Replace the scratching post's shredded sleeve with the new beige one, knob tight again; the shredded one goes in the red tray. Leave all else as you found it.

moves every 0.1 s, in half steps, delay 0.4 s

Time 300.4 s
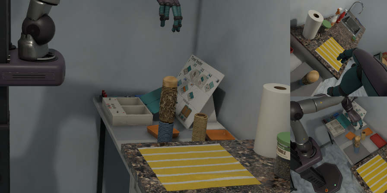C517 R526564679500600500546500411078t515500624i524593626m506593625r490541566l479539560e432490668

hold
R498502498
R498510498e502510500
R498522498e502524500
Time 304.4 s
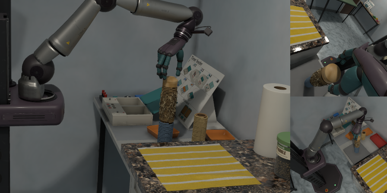C517 R531610680500600500424500435067t515506625i524588626m506588625r490540566l478539560e467545678

R499516496t500511500i500489500m500488500
R497508496500498500500t500511500i500489500m500488500
R498502498t500510500i500498500m500495500
Rt500505499i500497499m500498499r500500499l500500499
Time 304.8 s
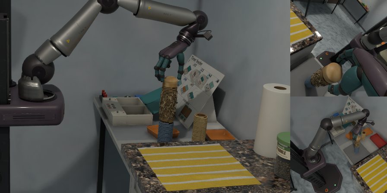C517 R531613680500600500414500449067t515506625i524588626m506588625r490540566l478539560e468547686

Rt501516498i499492499m500493498r500500497l501500497
Rt501525494i499485498m500487496
Rt501526494m500486496r500500497l501501497
R498500498500488498500t502528493i498482497m500484496r500500497l501500497
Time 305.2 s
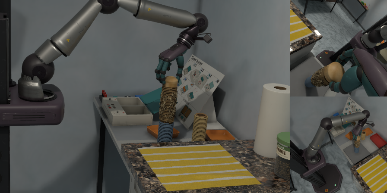C517 R531614679500600500414500449051t515514625i524581626m506579626r490540566l478539560e468547686

R497500496500450498500l500500498
R496500497500410498500r500500497l500500498
R495498495500382500500l500500498
R495498495498374500500r500500497l500501498
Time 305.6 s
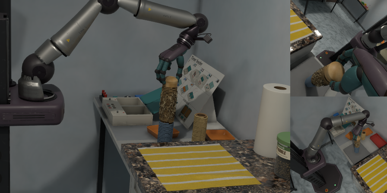C517 R531615679500600500414500448048t515516624i524580625m506578625r490540563l479540556e468547686

R497498494498370500500
R497500494500372500500
R499500496500372500500t502529493i499484498m500486497r499501499l500501499
R499500496500372500500
